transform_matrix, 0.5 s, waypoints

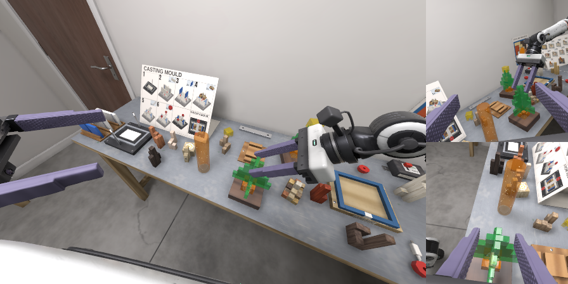R 404 -68 178, 16 68 -71, 97 -23 1, 58. L 282 247 341, 58 -80 -14, -81 -58 -5, 128. Base. Camera 149 14 515, 68 12 -72, 18 -98 0
right matrix: 0.156 0.974 0.164 0.404 0.694 -0.226 0.683 -0.068 0.703 0.007 -0.712 0.178; gripper: 0.058
left matrix: 0.043 -0.815 0.578 0.282 -0.137 -0.578 -0.804 0.247 0.990 -0.045 -0.136 0.341; gripper: 0.128
base: 0.000 0.000 0.000

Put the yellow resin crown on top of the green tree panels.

right matrix: 0.164 0.972 0.170 0.403 0.699 -0.235 0.675 -0.092 0.696 0.008 -0.718 0.224; gripper: 0.050
